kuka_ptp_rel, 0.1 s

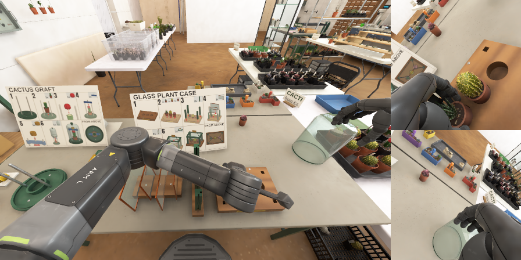R joints 21 73 25 113 77 -100 15, 382 -469 261, 0 0 -100, 100 0 0, 73, tips 15 5 125, 21 92 126, 4 94 125, -12 92 122, -28 95 107. L joints 80 -5 -94 112 40 -98 94, 317 -148 52, 0 3 -100, -94 33 1, 40, tips 15 -18 124, 21 -73 126, 4 -74 126, -12 -68 122, -28 -70 109. Torso joints 262. Base. Head -1 40. Camera 109 -5 535, 72 -1 -69, -1 -100 0

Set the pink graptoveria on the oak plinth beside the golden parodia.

R: PTP_REL {A1 0.85, A2 0.65, A3 -2.58, A4 -0.30, A5 0.23, A6 1.79, A7 0.27}
R: GRIP(57.4)
R: SET_thumb({thumb_x 0.1, thumb_y 15.7, thumb_z -0.2})
R: SET_index({index_x 0.0, index_y -5.8, index_z 0.4})
L: PTP_REL {A1 0.55, A2 -0.13, A3 1.03, A4 0.33, A5 0.85, A6 -0.77, A7 -0.25}
L: GRIP(48.5)
L: SET_ring({ring_x 0.0, ring_y -4.0, ring_z 0.0})
L: SET_little({little_x 0.0, little_y -5.0, little_z 0.0})
